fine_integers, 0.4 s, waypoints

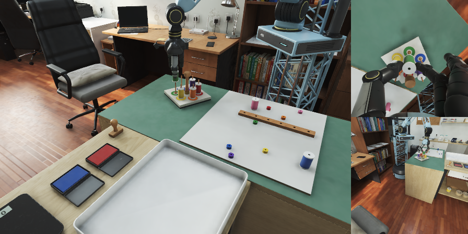R 756 108 933, -1 -5 -100, -29 -96 5, 26, tips 0 -27 175, 30 94 176, 0 23 177, -30 94 176. Base. Camera 1014 1182 1390, -19 -81 -56, -97 24 -2
75594,10775,93301,30582,-4540,29,2634,0,-2667,17511,3035,9418,17590,0,2298,17714,-3034,9448,17616,0,0,0

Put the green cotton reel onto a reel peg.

75494,10398,89048,30800,-4566,-66,1159,0,-1876,17316,3034,9422,17585,0,1121,17426,-3034,9438,17624,0,0,3
